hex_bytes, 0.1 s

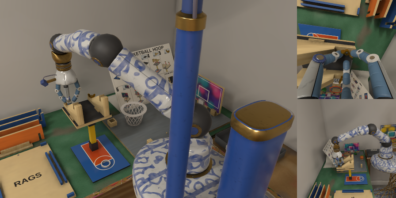R -327 631 1001, 0 100 0, -20 0 98, 23, tips 0 -18 147, 18 10 147, -17 9 147. Base. Camera 1657, 1 53 85, 100 -1 0

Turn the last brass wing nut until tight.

7F57ED7FB7FD7F3A95DA6800800800800800800800800800800800800
